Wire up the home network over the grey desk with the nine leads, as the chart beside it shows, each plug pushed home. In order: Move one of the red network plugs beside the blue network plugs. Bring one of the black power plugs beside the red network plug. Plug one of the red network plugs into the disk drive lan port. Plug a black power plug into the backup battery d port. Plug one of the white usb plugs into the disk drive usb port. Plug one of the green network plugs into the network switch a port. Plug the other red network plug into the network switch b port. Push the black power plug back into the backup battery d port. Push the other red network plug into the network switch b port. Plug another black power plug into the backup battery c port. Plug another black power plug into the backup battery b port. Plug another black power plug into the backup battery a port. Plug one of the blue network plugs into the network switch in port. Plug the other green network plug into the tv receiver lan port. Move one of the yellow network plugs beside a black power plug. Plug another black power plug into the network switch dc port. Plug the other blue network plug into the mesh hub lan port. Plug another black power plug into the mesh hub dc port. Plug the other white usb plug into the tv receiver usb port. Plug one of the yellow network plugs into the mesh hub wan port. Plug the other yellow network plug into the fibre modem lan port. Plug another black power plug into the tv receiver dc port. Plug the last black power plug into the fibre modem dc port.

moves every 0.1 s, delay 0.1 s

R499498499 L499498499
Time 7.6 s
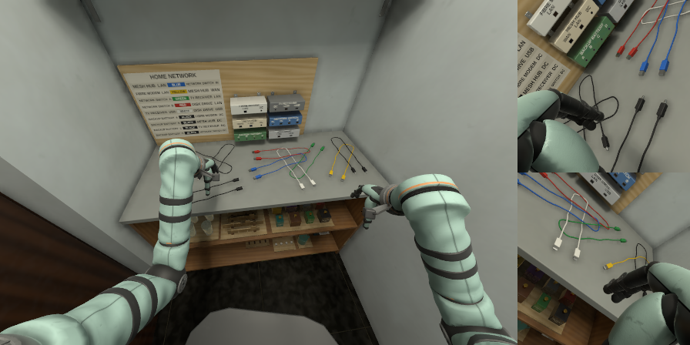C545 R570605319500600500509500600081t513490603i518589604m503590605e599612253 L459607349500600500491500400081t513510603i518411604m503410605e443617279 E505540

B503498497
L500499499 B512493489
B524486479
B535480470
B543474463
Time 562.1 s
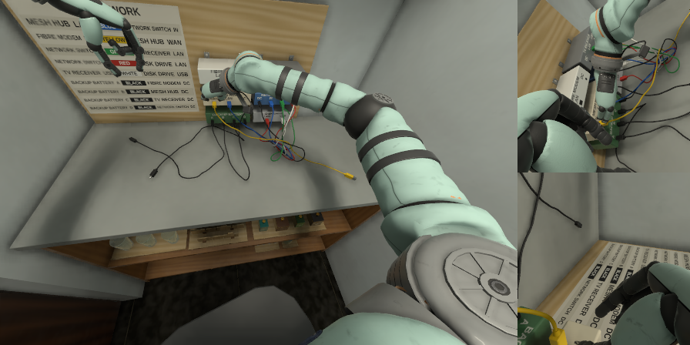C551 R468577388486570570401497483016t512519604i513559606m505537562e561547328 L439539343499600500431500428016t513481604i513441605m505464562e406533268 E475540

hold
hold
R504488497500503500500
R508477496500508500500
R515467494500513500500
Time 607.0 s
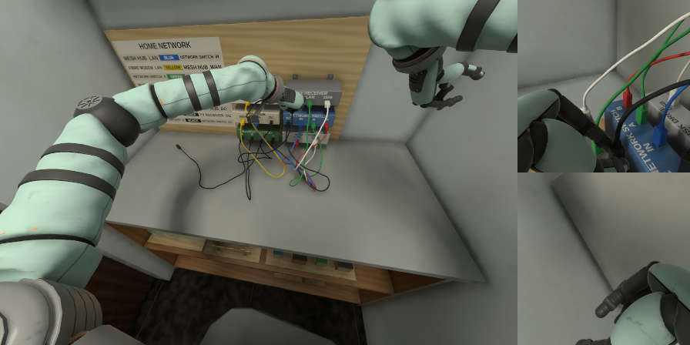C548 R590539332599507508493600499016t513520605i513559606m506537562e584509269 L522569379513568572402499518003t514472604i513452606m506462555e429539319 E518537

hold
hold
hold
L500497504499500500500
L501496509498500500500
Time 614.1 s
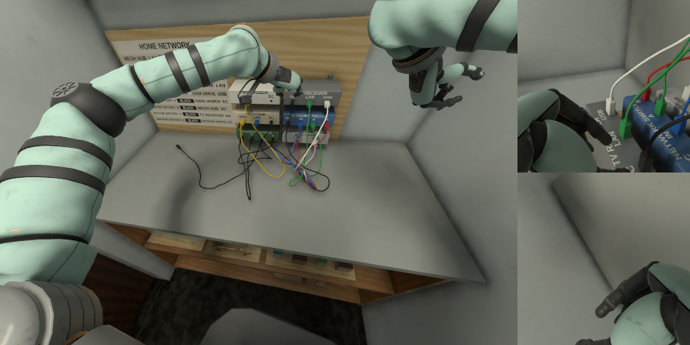C548 R590539332599507508493600499016t513520605i513559606m506537562e584509269 L516557378511571569401500515016t513481604i513441605m505464563e425533318 E518537

L449499511500492500500
L447499512499492500500
L447499513499492500500
L447500513500492501500
L447500513500492501500
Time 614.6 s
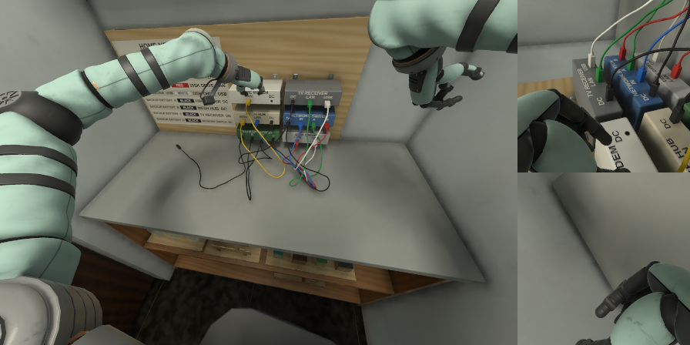C548 R590539332599507508493600499016t513520605i513559606m506537562e584509269 L488557386501572570400501500016t513481604i513441605m505464563e408532311 E518537

L447499513500492500500e480499487
L447499513500492500500
L447498513499492501500
L447499512499492501500
L447499512500492500500
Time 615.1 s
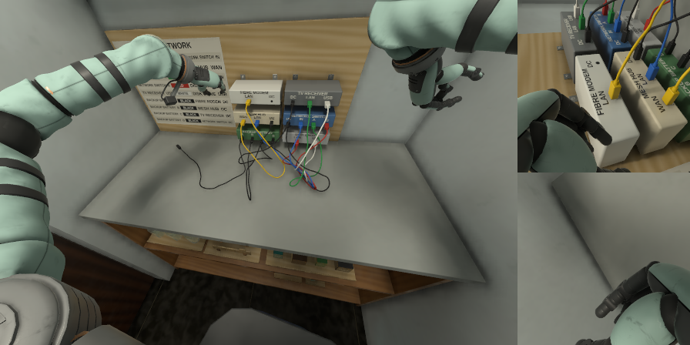C548 R590539332599507508493600499016t513520605i513559606m506537562e585509269 L458558394490572569401501485016t513481604i513441605m505464563e397533303 E518537

L447499513500492500500
L448499513500492500500
L447499513500491501500e498501498
L448501512500491501500e500501501
L450508512500491500500
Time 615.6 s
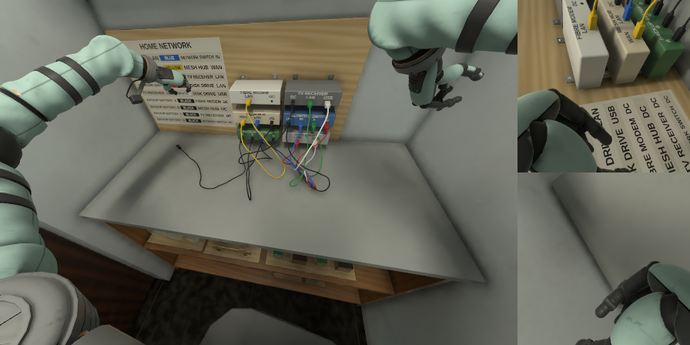C548 R591539332599507508493600499016t513520605i513559606m506537562e585510269 L427559402480573566405501470016t513481604i513441605m505464563e392534298 E518537

L455519511500490500500
L466533508500490501500
L478545505500491501500
L487551503500491500500
L492553501500491500500e503516505
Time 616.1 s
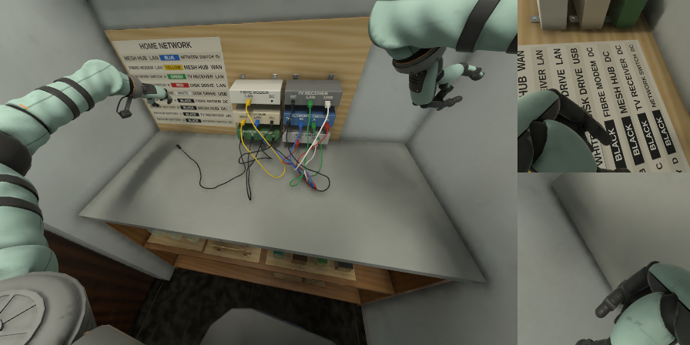C548 R591539332599507508493600499016t513520605i513559606m506537562e585509269 L405574407469573561411500454016t513481604i513441605m505464563e391540299 E518537

L494554501500492500500
L494552501500492501500
L495550500500493501500
L496544500501495500500
L498532499
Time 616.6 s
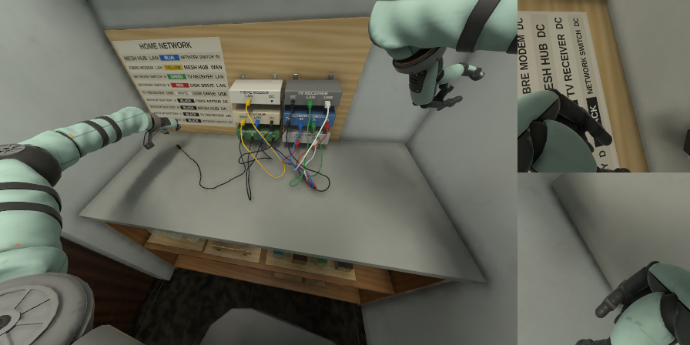C548 R591539332599507508493600499016t513520605i513559606m506537562e585509269 L400604409460573555419500441016t513481604i513441605m505464563e393551302 E518537

L500519498500499500500
L501508498
hold
hold
hold
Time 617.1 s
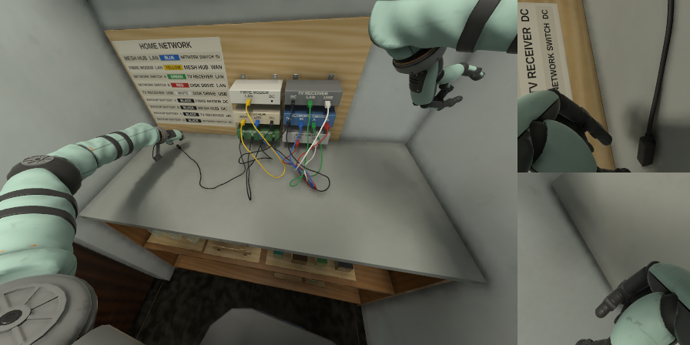C548 R591539332599507508493600499016t513520605i513559606m506537562e585509269 L399615409459574554421501439016t513481604i513441605m505464563e395557303 E518537

hold
hold
L502497498
L503496498
L502496498
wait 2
L501503498499496500500
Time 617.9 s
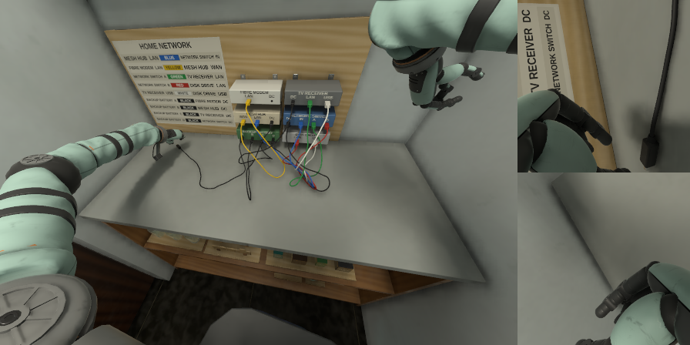C548 R591539332599507508493600499016t513520605i513559606m506537562e585509269 L399615409459573554421501439016t513481604i513441605m505464563e395557303 E518537

L500508498499493500500
L500510499499493499500
L500512499499493499500e513501510
L501512498499495500500
L501508498
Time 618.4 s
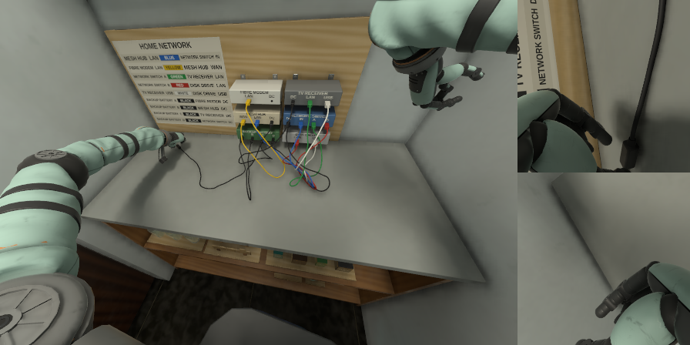C548 R591539332599507508493600499016t513520605i513559606m506537562e585509269 L398621409454575548428500431016t513481604i513441605m505464563e398556306 E518537

hold
L501499497
hold
hold
L502499498t500496501i500506500
L502499498500500499500
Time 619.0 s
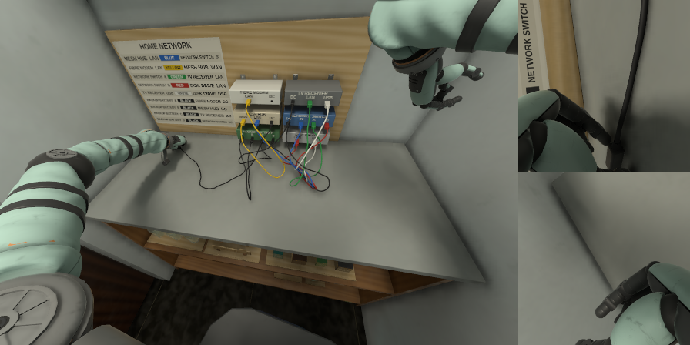C548 R590539332599507508493600499016t513520605i513559606m506537562e585509269 L398623409453575547429500430016t512481604i512440605m505464563e400557307 E518537

Lt501495500i501506500
Lt501494500i501507500
Lt501494500i501507500
Lt501495500i501508500
Lt501494500i502510499
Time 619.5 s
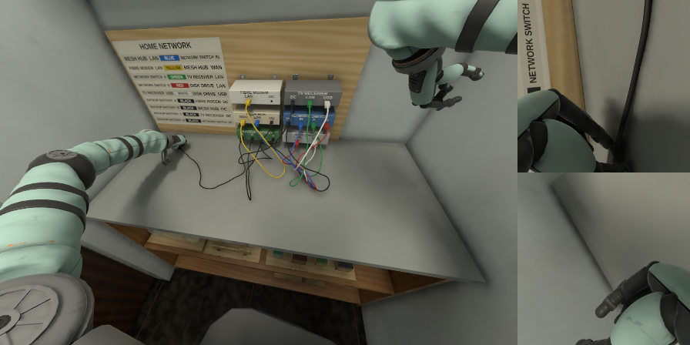C548 R590539332599507508493600499016t513520605i513559606m506537562e584510269 L399623409454576547429501430008t512475605i512446606m505464563e399558307 E518537

L501498498t501494500i502511499
L503491497t500494499
L505480496t500496498m500500499
L508466494500504500500t501490496i501511496m500500498
L511457490500508500500t501489496i501511496m500500497
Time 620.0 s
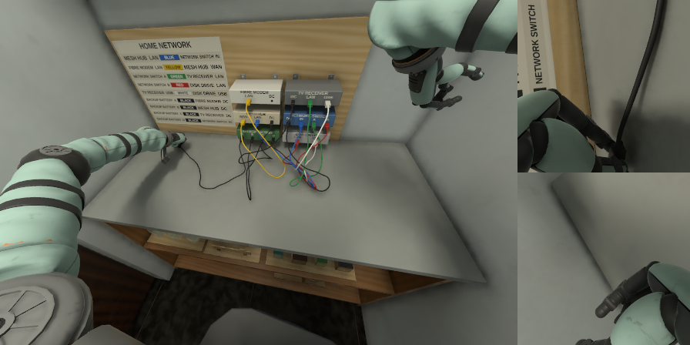C548 R590539332599507508493600499016t513520605i513559606m506537562e585509268 L400620409454576547429501430002t512472605i514451607m505464563e399553306 E518537

L513451485500513500500t502488496i502512496m500500497
L515446482500518500500t502487496i502513495m500500497
L517445482500521500500m500500497
L519446481500521500500
Re499503502 L525450477500520499500m500500497e492483487
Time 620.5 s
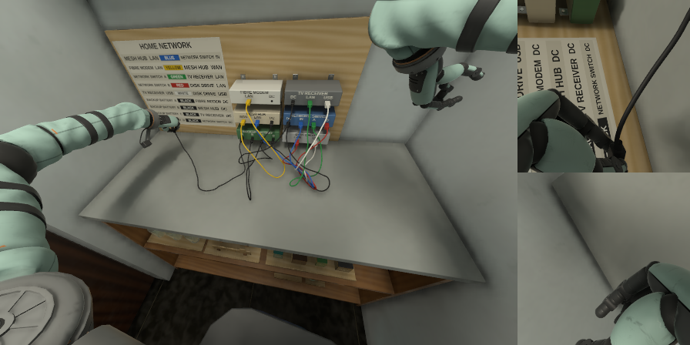C548 R591539332599507507493600499016t513520605i513559606m506537562e585509269 L407594402468575557413500451001t513471605i513452606m505464558e388543297 E518537

L530457473500519499500
L535464469500517500500
L539471466499515500500m500500498
L541477464499514499500
L543480464500514499500
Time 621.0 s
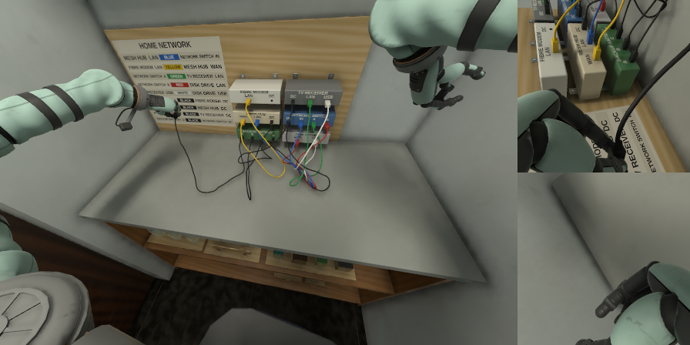C548 R591538332599507507493600499016t513520605i513559606m506537562e585509269 L424573388488575565402500482001t513471605i513452606m505464555e383534288 E518537

L543481464500514500500m500499499
L543481464499513500500
L544482465499512499500
L547483467500512499500
L550486472500510499500e509499514
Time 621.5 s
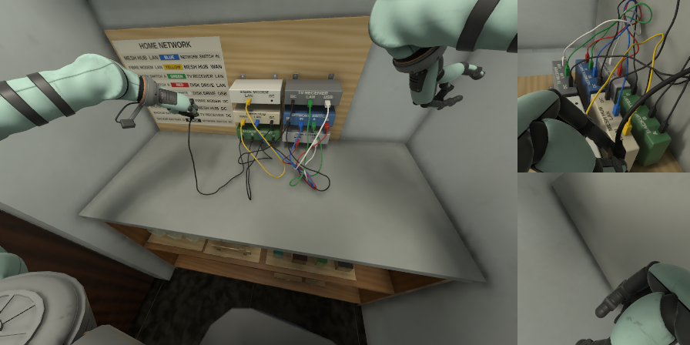C548 R590538332599507507493600499016t513520605i513559606m506537562e585509269 L448563369503575566400500505002t513471605i513452606m505463553e381530284 E518537

L553489477499508500500e514499521
L556492484499506500500t502489497i502511497m500500499
L558495490t501493498i501508498
L558497494i501508498m500500501
L556498499501501499500t501491498i501509497
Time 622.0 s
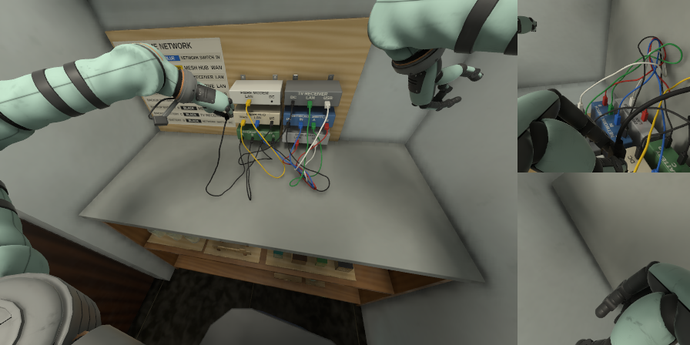C547 R591539332599507507493600499016t513520605i513559606m506537562e585510269 L477559359511576564402500517002t513471605i513451607m505462553e390530296 E518537

L548500514t502490497i502510496
L539503530t502489496i502511496
L526508538t502488496i502512496m500500499
L515511539t501487496i502513496
L507513531i502514495
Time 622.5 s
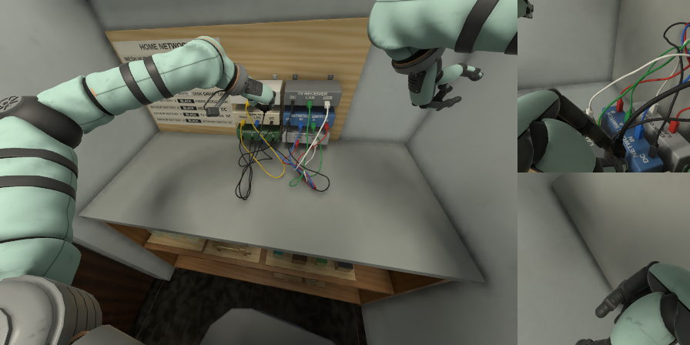C547 R590539332599507508493600499016t513520605i513559606m506537562e584509269 L501561370512576564402500518002t513471604i513451606m505462554e410535312 E518537

L503513521t501488496e515510508
L502511515
L502508511t502489497i502511496
L501505506t502488496i502512496
Lt501491497i501509497
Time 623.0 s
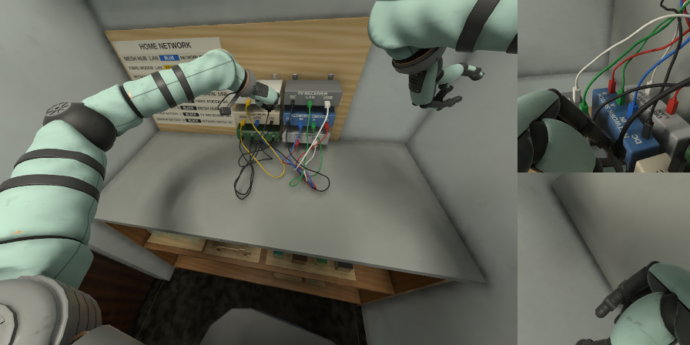C548 R590539332599507508493600499016t513520605i513559606m506537562e584509269 L504568382512576564402500519002t513471605i513452606m505462553e418540317 E518537

Lt501494498i501506498m500500501
Lt501493498i501507498m500500502
hold
hold
hold
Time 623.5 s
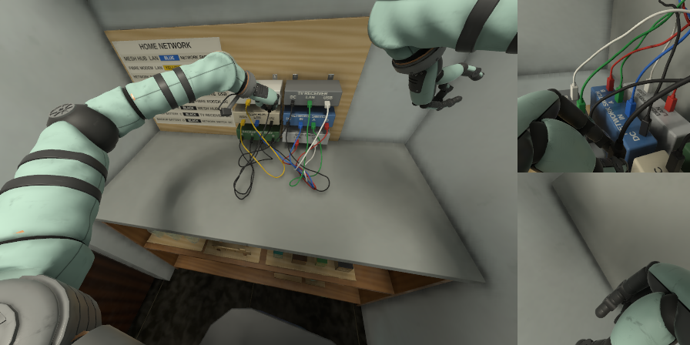C548 R590539332599507508493600499016t513520605i513559606m506537562e584509269 L504569383512575565402500518002t513472605i513451606m505462555e418540317 E518537

L500499498
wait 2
L500498499
hold
L500498501499500501500
L501497505497501501500
